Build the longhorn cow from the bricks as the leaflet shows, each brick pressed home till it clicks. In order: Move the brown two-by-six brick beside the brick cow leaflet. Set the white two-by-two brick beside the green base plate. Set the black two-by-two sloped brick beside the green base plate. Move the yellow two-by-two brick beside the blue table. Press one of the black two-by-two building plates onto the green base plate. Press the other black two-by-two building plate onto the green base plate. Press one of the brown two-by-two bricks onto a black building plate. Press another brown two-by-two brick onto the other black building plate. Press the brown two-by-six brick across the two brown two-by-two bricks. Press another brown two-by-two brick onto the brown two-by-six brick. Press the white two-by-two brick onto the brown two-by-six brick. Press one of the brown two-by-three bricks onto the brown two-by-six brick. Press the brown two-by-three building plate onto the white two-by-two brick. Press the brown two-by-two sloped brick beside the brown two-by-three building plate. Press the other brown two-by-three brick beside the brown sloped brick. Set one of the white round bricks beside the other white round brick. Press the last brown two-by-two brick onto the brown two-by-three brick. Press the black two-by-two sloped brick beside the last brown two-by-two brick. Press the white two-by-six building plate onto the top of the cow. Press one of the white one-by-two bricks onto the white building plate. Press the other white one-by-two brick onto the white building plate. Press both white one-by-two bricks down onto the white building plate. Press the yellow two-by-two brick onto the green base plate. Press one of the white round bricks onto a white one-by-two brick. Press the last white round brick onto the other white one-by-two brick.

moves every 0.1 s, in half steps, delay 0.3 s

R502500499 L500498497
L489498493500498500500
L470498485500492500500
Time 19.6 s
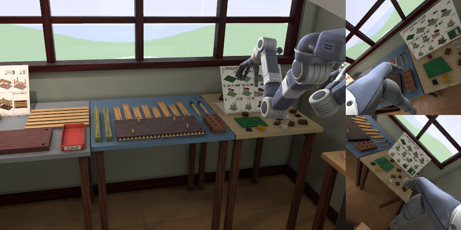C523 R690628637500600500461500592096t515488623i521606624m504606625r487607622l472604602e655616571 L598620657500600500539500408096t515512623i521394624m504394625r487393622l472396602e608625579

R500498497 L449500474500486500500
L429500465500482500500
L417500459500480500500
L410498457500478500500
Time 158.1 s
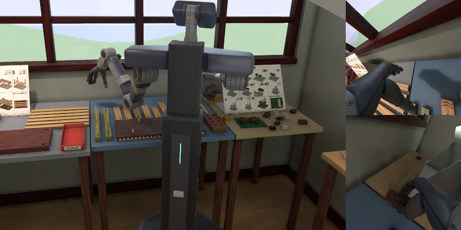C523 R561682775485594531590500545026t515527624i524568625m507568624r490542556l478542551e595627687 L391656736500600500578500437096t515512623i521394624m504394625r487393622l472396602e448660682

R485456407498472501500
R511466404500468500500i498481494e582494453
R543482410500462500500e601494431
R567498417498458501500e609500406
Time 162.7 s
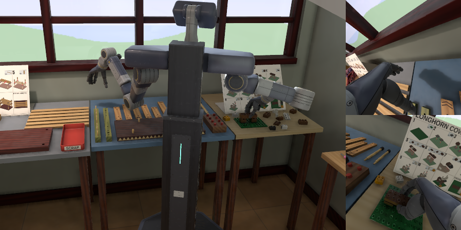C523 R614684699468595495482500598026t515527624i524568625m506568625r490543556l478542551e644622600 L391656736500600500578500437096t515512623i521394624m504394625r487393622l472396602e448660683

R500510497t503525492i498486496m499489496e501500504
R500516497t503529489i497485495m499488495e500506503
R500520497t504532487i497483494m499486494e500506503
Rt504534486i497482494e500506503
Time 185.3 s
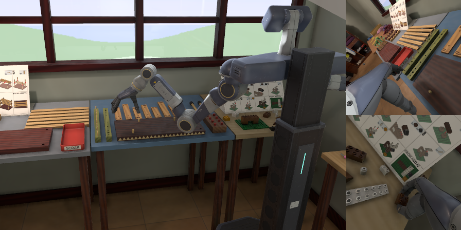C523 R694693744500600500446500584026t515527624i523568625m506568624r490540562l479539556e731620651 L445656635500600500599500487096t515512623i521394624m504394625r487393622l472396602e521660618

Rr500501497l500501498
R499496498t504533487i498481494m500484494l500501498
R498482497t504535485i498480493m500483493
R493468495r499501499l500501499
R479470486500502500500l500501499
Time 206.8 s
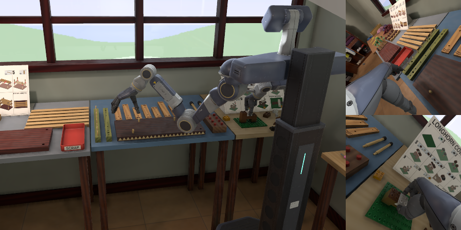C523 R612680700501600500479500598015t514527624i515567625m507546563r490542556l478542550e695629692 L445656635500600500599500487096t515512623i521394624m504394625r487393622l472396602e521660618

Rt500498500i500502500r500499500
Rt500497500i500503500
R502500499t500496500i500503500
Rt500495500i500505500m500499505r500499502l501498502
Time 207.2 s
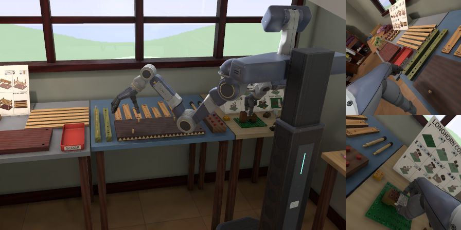C523 R612680700501600500479500598017t515525624i515569625m507546563r490542556l478542550e695629692 L445656635500600500599500487096t515512623i521394624m504394625r487393622l472396602e521660618

Ri500503500m500498507r500499506l501498505
Ri500502500m500498507l500499504
Rm500500506l500499505
R502496499m500500505r500500502l500499504
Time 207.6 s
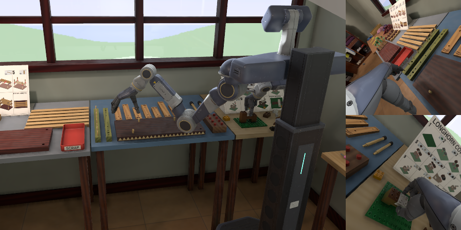C523 R613681700501600500479501598024t515520624i515573625m507545565r490541557l478541552e695629692 L445656635500600500599500487096t515512623i521394624m504394625r487393622l472396602e521660618

R502484499r500500502l501499504
R502468499r500500502
R502456499r500500502
R502452499r500500502e497476510
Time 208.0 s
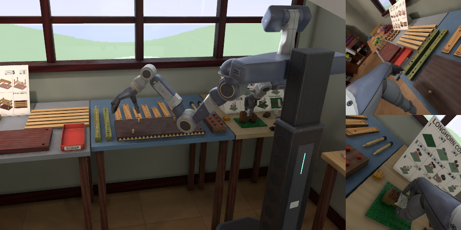C523 R613680700501600500479501598025t515519624i515574625m507544573r490541562l478539558e695628692 L445656635500600500599500487096t515512623i521394624m504394625r487393622l472396602e521660618

R502460499e496480508
R502472499e497486505
R500486497
hold
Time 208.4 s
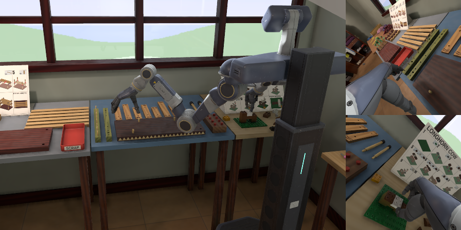C523 R613670700501600500479500598025t515519624i515574625m507543574r490541565l479539559e694624693 L445656635500600500599500487096t515512623i521394624m504394625r487393622l472396602e521660618

R502500499
hold
hold
hold
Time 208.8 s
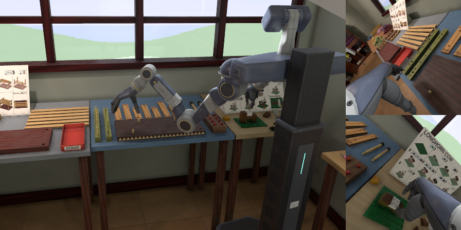C523 R613668700501600500479501598025t515519624i515574625m507543574r490541565l479539559e694623694 L445656635500600500599500487096t515512623i521394624m504394625r487393622l472396602e521660618

hold
R503500500
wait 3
Rt500499500i500502500m500500501
Rt500493502i502509502m499501512
Rt500482502i504518502m498513534
Rt501474499i507525499m499544547
Rt501477497m501557536
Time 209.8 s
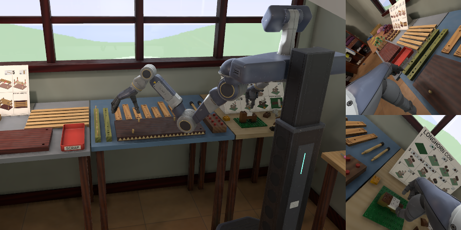C523 R613668700501600500479501598026t515518624i515576626m507543575r490541565l479539559e694623694 L445656635500600500599500487096t515512623i521394624m504394625r487393622l472396602e521660618

Ri505513497m502543515
Rm501524501
Rm500510499
Rm500506500
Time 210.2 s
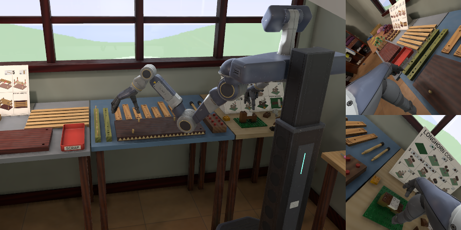C523 R613668700501600500479501598090t515491624i522602625m506591626r490541565l479539559e694623694 L445656635500600500599500487096t515512623i521394624m504394625r487393622l472396602e521660618

R507502502500496500500t500502501i500498501m500498501
R519508511501490502500t500508503i500495502m500493501r500500499l500500499
R529512518501484502500t500504501m500496500r500500501l500500501
R532512518500482500500t500503501m500500499l500500501
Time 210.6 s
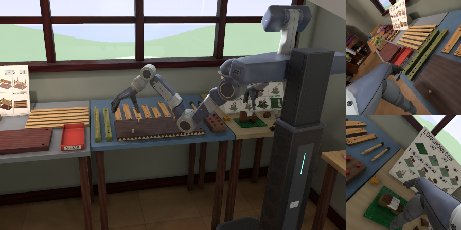C523 R613668700501600500478501598096t515488623i524606624m506606625r490541565l479539559e695623693 L445656635500600500599500487096t515512623i521394624m504394625r487393622l472396602e521660618

R531512519500484500500t500511502i500494501m500496500r500500499l500500499
R529514520498484501500t500502500i500501499m500497500r500499500l500500499e550490463
R529514518498482501500t499501499i500501499m500495500e549486462
R531512519501482502500t499498499i500504498r500500501l500500501
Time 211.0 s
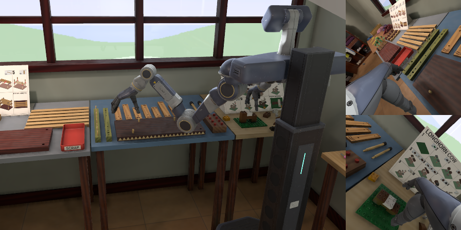C523 R619671704501600500467500594092t515493625i524600626m506601625r490541566l479539560e707623685 L445656635500600500599500487096t515512623i521394624m504394625r487393622l472396602e521660618

R531512519501484502500t500502499i500497498m500495500
R529512518501484502500t500502500i500500499m500499500
R529514518500482500500t500512501i500502500m500494500r500500498l501500498
R531514519500482500500t500502500i501503499m500497500r499500500l501500500
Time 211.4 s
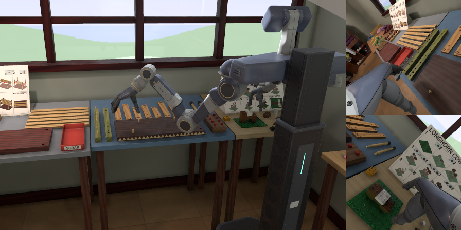C523 R625674708501600500455500589083t515497625i523595627m506596625r490540566l478539559e717620676 L445656635500600500599500487096t515512623i521394624m504394625r487393622l472396602e521660618

R531512519500484500500t500502500i500493499m500495500
R529512518500484500500t500500499i500493499m500496500r500500501l500500501e518474481
R529514518500482500500i500492499m500495500
R531514519501482502500t500502500i500497500m500496500
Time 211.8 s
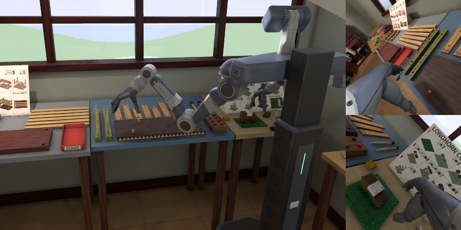C523 R631677713500600500443500582074t515504625i524595626m506591625r490540565l479539559e723617669 L445656635500600500599500487096t515512623i521394624m504394625r487393622l472396602e521660618

R531512519500484503500t500504500i500496500m500495500
R529512518500484500500t500504500i500495500
R528512519500482500500t500504500i500496500m500495500
R529514518500482500500t500504500i500496500
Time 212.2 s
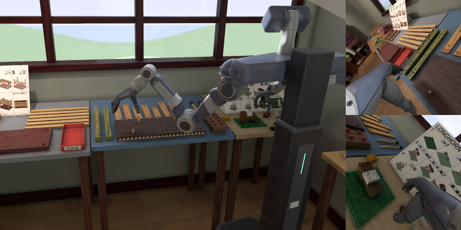C523 R638680717500600500433500574066t515505625i523587626m506586625r490540566l479539560e726612665 L445656635500600500599500487096t515512623i521394624m504394625r487393622l472396602e521661618

R528512516500484500500t500504500i500495500m500495500
R522510515500486500500t500504500e503504495
R516506510501490502500t500504500e498500501
Rt500502500i500498500m500498500
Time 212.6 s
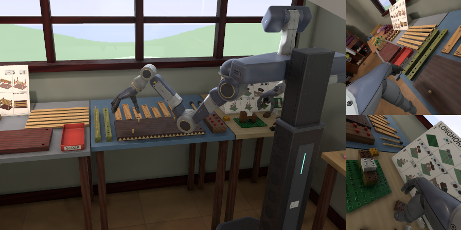C523 R644683722500600500424500565055t515510625i523581626m506580625r490540566l479539560e727610664 L445656635500600500599500487096t515512623i521394624m504394625r487393622l472396602e521661618

R502500499t500509499i500495499m500496499r500500498l500501498
Rt500502500i501500500m500501500r499500500l500501500
Ri500501500r500500501
Rr500500501l500500501
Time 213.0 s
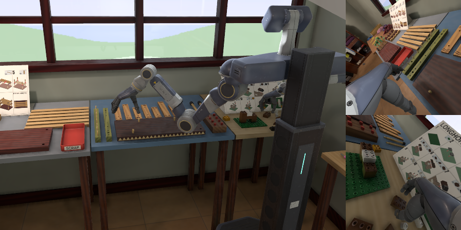C523 R647685724499600500420499560047t515514625i523577626m506577625r490540566l479539560e727610663 L445656635500600500599500487096t515512623i521394624m504394625r487393622l472396602e521661618

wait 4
R500498497
hold
hold
R500512500
R500524500500500497500
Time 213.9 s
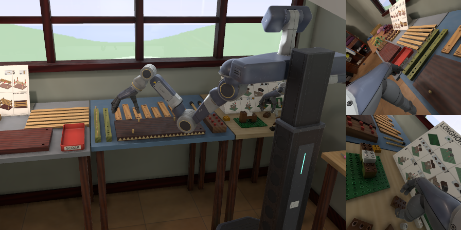C523 R647685724499600500420499560046t515516625i523577625m506578625r490540566l478540560e727610663 L445656635500600500599500487096t515512623i521394624m504394625r487393622l472396602e521661618

R500526500
R502522499
R500520497
R500518497
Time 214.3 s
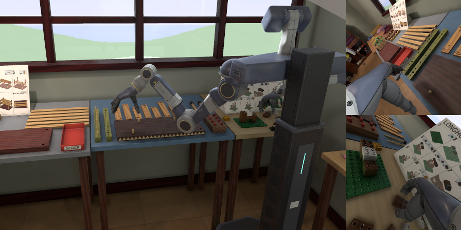C523 R647689724501600500420500560046t515516625i523577625m506578625r490540566l478540560e726612665 L445656635500600500599500487096t515512623i521394624m504394625r487393622l472396602e521661618

hold
hold
hold
R502500499t500509500i500492500m500492500
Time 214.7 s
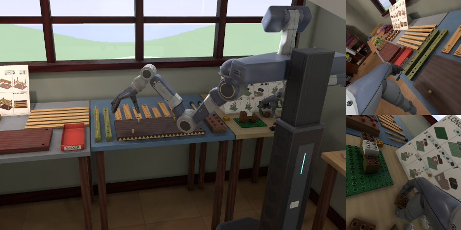C523 R647693724501600500420500560046t515516625i523577625m506578625r490540566l478540560e726615665 L445656635500600500599500487096t515512623i521394624m504394625r487393622l472396602e521661618

Rt500513500i500488500m500488500
Rt500512500i500488500m500488500
Rt500504499i500498499m500498499
Rt501515495i499494498m500494497r500500498l501500498
Rt503528490i498489496m500489495r500500497
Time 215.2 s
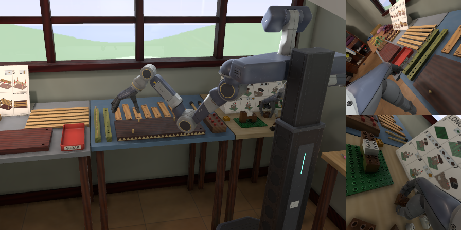C523 R647693724501600500420500560028t515525625i524568626m506569626r490540566l478540560e726615665 L445656635500600500599500487096t515512623i521394624m504394625r487393622l472396602e521661618

Rt504532487i498484495m500485494r500500497l501500497
Rt503530488r500500497
Rt503531488i498482495m499484494r500500497l500500498
Rr500500497l500500498
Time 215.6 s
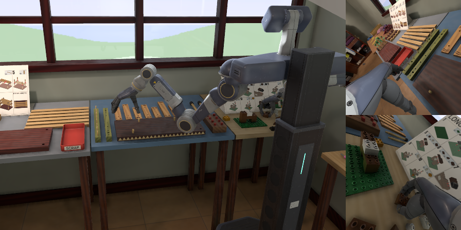C523 R647693724501600500420500560026t515528624i523568625m507569625r490540563l479540557e726615665 L445656635500600500599500487096t515512623i521394624m504394625r487393622l472396602e521661618

Rr500500497l500500498
hold
Rr500501497l500501498
R499490498t504535486i498481494m499482493l500501498
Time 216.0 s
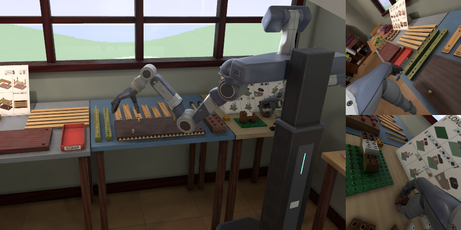C523 R647693724501600500420500560026t515528624i523568625m506568625r490540560l479540554e726615665 L445656635500600500599500487096t515512623i521394624m504394625r487393622l472396602e521661618

R498474497t504535484i498480493m499482492l500501498
R491466489500508500500r500501499l500501498
R480470478500518500500
R464474465500528500500e497502505
R451472454500536500500r499501499e494548502
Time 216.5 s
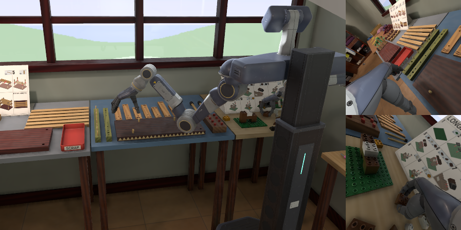C523 R646689724500600500421500561025t515528624i524568625m506568625r490541557l478541552e727612664 L445656635500600500599500487096t515512623i521394624m504394625r487393622l472396602e521661618

R443466451501544502500e483572511
R441464448501550502500
R442464449503550500500t504535486m500482493r500501500
R446466454503546500500
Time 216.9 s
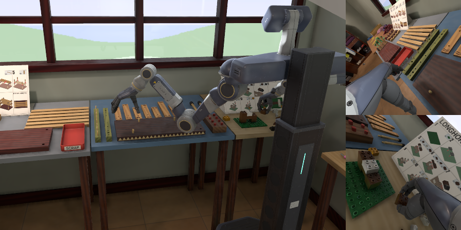C523 R637683715500600500437500578025t515528624i524568625m506568625r490542556l478542551e725620665 L445656635500600500599500487096t515512623i521394624m504394625r487393622l472396602e521661618

R456474461501538502500
R467486468500530500500t504534486i497482494m498483493
R480498478500518500500e453512537
R494508489500508500500t504533486i498483494m499484493
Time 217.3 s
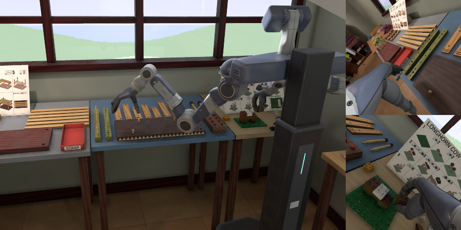C523 R625675705499600502468498595025t515527624i524567625m507568625r490543556l478542551e711631678 L445656635500600500599500487096t515512623i521394624m504394625r487393622l472396602e521660618

R502514496499502498500
R502510499
R502506499
hold
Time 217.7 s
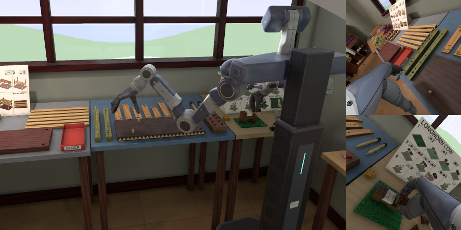C523 R621676701499600502480498598025t515527624i523567625m506568625r490543556l478542551e705634683 L445656635500600500599500487096t515512623i521394624m504394625r487393622l472396602e521661618

hold
hold
hold
hold
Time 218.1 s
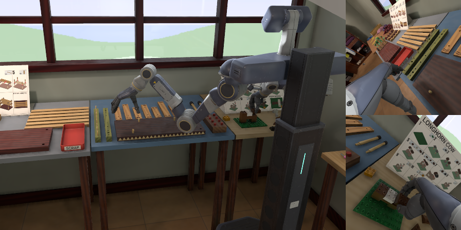C523 R621677701500600501479499598025t515527624i524567625m507568625r490543556l478542551e705634682 L445656635500600500599500487096t515512623i521394624m504394625r487393622l472396602e521661618

R499500498
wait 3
R499502498
R496506498499500498500
R498506497
R500506500
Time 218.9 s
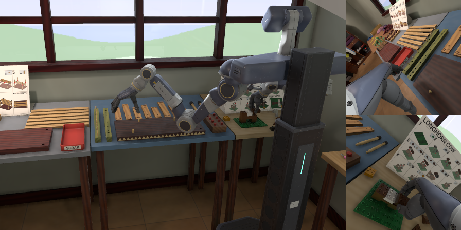C523 R621677701500600501479499598025t515527624i524567625m507568625r490543556l478542551e705634683 L445656635500600500599500487096t515512623i521394624m504394625r487393622l472396602e521661618

R502504499
R502504499
R500504497
R502504499
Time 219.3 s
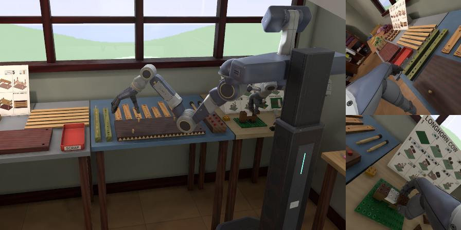C523 R620679701500600501479499598025t515527624i524567625m507568625r490543556l478542551e704635683 L445656635500600500599500487096t515512623i521394624m504394625r487393622l472396602e521661618

R502506499
R502510499
R502514499
R502518499
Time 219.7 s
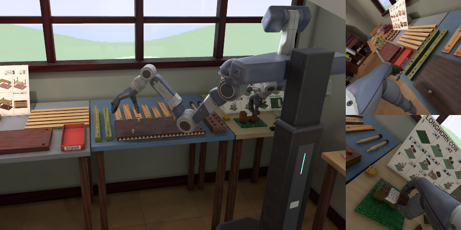C523 R620680701500600501479499598025t515527624i524567625m507568625r490543556l478542551e704635683 L445656635500600500599500487096t515512623i521394624m504394625r487393622l472396602e521661618

Rt505535485i497482494
hold
Rt505536484m499483493
hold
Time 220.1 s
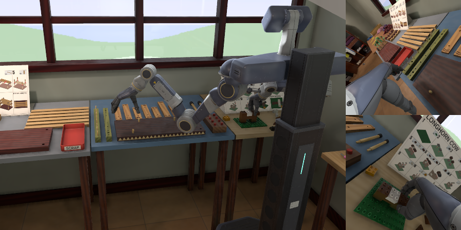C523 R620681701500600501479499598025t515527624i523567625m507567624r490543556l478542551e704636682 L445656635500600500599500487096t515512623i521394624m504394625r487393622l472396602e521661618

hold
R503506498
R503500498t504528490i499486496m499487495
R502500499t501510498i500495499m500495499
Rt500499500i500501500m500501500
Rt500498500i499502500m500502500
Rt500497500i499503500m500503500
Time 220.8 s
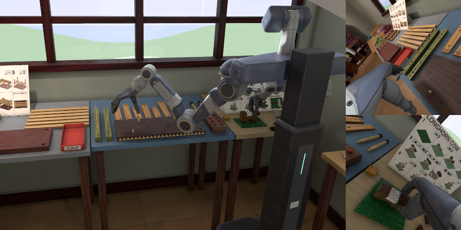C523 R620680701500600501479499598026t515527624i523567625m506568625r490543556l478542551e704636683 L445656635500600500599500487096t515512623i521394624m504394625r487393622l472396602e521661618

Rt500497500i500504500m500504500
Rt500494500i501506500m500505500r500499502l500499504
Ri501503500m500503500r500498506l500499503
R502496499t500497500r500499504l501498506
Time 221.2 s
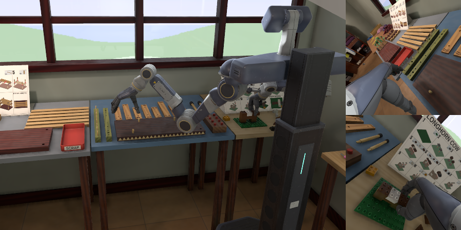C523 R620681701500600501479499598032t515524624i522570625m506571625r490543556l478542551e704636682 L445656635500600500599500487096t515512623i521394624m504394625r487393622l472396602e521661618

R502482499l501499503
R502468499r500500502l500500503e497484510
R500458497l500500502e496478514
R500452497r500500502l501499502e491482515
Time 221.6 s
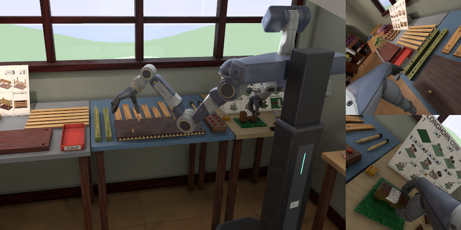C523 R620680701500600501479499598041t515519624i523574625m506575625r490541561l478540556e704635683 L445656635500600500599500487096t515512623i521394624m504394625r487393622l472396602e521661618

R500460497r500500502l501500501e494486512
R502472499r500500502l500500501e499488508
R502486499r500500502l500500501
hold
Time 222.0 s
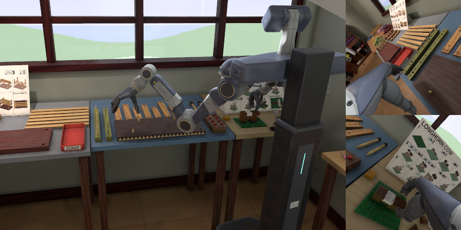C523 R620671701500600501479499598041t515519624i523574625m506575625r490541563l479539558e703631686 L445656635500600500599500487096t515512623i521394624m504394625r487393622l472396602e521660618

Rr500499501
Rr500499501
hold
R502498499
Rt500500501i500502501m500499500
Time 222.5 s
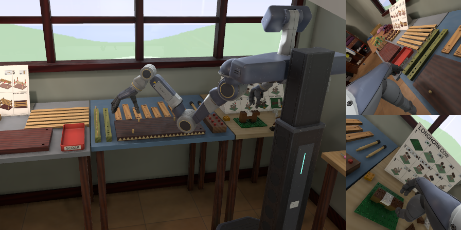C523 R620668701500600501479499598041t515519624i523574625m506575625r490540566l479539559e702630686 L445656635500600500599500487096t515512623i521394624m504394625r487393622l472396602e521660618

Rt500493502i498509502m499491496
Rt500482501i495520501m499476479
Rt500474499i495526498m500471460
Rt500477497i494521496m500480460
Ri498511497m500494473
Ri497504499m501500489
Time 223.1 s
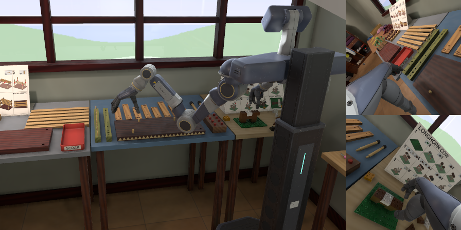C523 R620668701500600501479499598055t515502626i519594626m505550602r490540566l479539559e702630686 L445656635500600500599500487096t515512623i521394624m504394625r487393622l472396602e521660618

Rt501498500m501500495
hold
Rm500500499
R504492499498498501500t500501500i500499500
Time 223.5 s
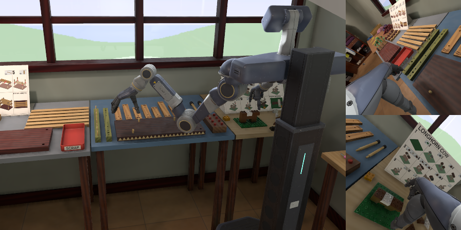C523 R620668701500600501479499598072t515488623i515606623m506544575r490540566l479539559e702630686 L445656635500600500599500487096t515512623i521394624m504394625r487393622l472396602e521660618

R512478499498494501500
R519478498500490500500t499505501i500496501
R525492496501486502500t500502501i500498501
R529504495501482502500t500504501i500496501
